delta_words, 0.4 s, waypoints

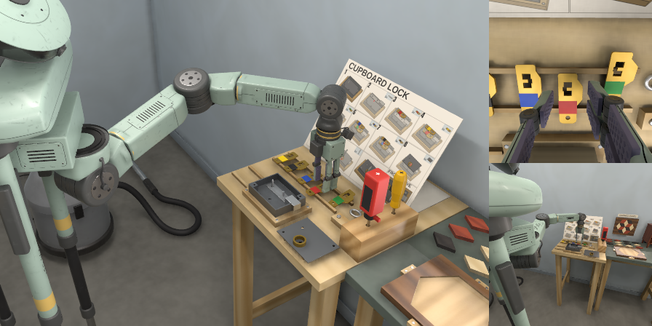R 222 890 1174, 0 100 0, 53 0 -85, 43. Base. Camera 932, 0 58 82, 100 0 0

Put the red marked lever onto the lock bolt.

R down 14 tipaway 0
